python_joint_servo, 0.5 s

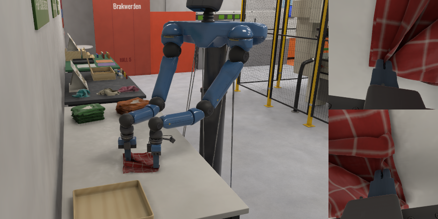R joints -2 28 69 0 -97 -32, 601 -199 21, 0 1 -100, 55 -83 0, 2. L joints -27 35 58 -3 -90 -30, 590 -26 26, 6 3 -100, -83 -55 -7, 2. Torso joints 684. Base. Camera 1805 734 800, -82 -48 -31, -50 86 0
right.servo_j([-0.030, 0.482, 1.208, 0.005, -1.687, -0.556])
right.gripper.move(0.002)
left.servo_j([-0.465, 0.608, 1.006, -0.057, -1.578, -0.524])
left.gripper.move(0.002)
torso.move(0.684)
base.move(0.000, 0.000, 0.000)

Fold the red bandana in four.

right.servo_j([-0.034, 0.484, 1.183, -0.002, -1.665, -0.553])
right.gripper.move(0.017)
left.servo_j([-0.465, 0.609, 1.005, -0.057, -1.577, -0.525])
left.gripper.move(0.001)
